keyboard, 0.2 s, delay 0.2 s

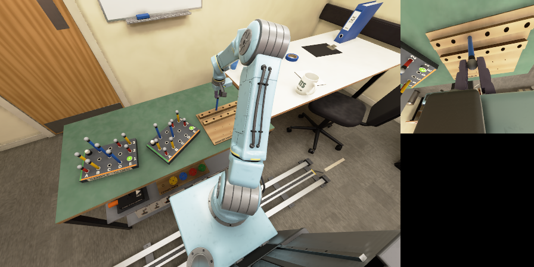R 95 552 660, 0 100 2, 90 -1 43, 17. Camera 698, 0 81 58, 100 0 0

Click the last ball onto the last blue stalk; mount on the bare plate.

> a1 r24 s2 x17
